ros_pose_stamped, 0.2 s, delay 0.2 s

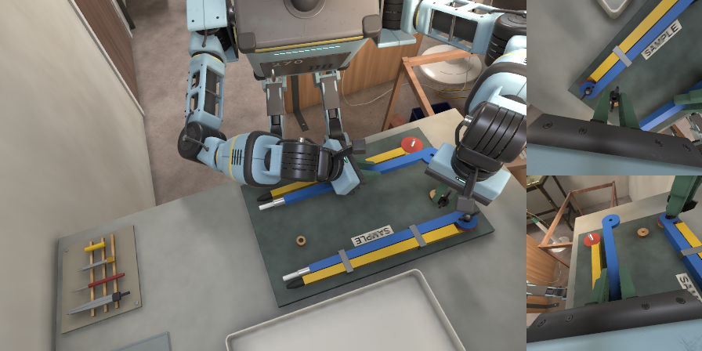R 539 106 68, -20 77 -60, 97 24 0, 18. L 641 221 104, 0 -2 -100, -68 -74 1, 17. Base. Camera 929 -73 727, -52 -8 -85, 4 99 -12
right_pose: {position: {x: 0.5386, y: 0.1060, z: 0.0676}, orientation: {x: -0.550, y: -0.706, z: -0.274, w: 0.352}}
right_gripper: {position: 0.0181}
left_pose: {position: {x: 0.6415, y: 0.2212, z: 0.1038}, orientation: {x: 0.931, y: -0.364, z: 0.005, w: 0.007}}
left_gripper: {position: 0.0170}
base: {forward: 0.0000, left: 0.0000, turn_left: 0.000}

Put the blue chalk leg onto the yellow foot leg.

right_pose: {position: {x: 0.4574, y: 0.0836, z: 0.0680}, orientation: {x: -0.578, y: -0.683, z: -0.286, w: 0.343}}
right_gripper: {position: 0.0000}
left_pose: {position: {x: 0.6412, y: 0.2210, z: 0.1040}, orientation: {x: 0.931, y: -0.364, z: 0.005, w: 0.007}}
left_gripper: {position: 0.0000}
base: {forward: 0.0000, left: -0.0002, turn_left: 0.000}
